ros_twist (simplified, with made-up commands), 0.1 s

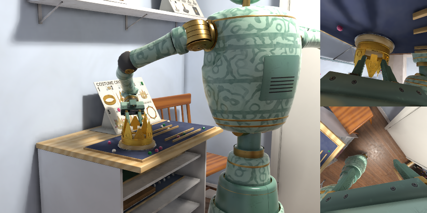R 351 -448 370, 0 0 -100, 0 -100 0, 110. L 345 377 99, -77 20 -60, -26 -97 0, 43. Base. Camera -1072 979 438, 88 -45 -17, -46 -89 0

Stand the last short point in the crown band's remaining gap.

right_twist: {linear: {x: 0.000, y: 0.000, z: 0.000}, angular: {x: 0.00, y: 0.00, z: 0.00}}
right_gripper: {position: 0.110}
left_twist: {linear: {x: 0.008, y: 0.010, z: -0.015}, angular: {x: -0.01, y: 0.00, z: 0.17}}
left_gripper: {position: 0.033}
cmd_vel: {linear: {x: 0.000, y: 0.000}, angular: {z: 0.00}}
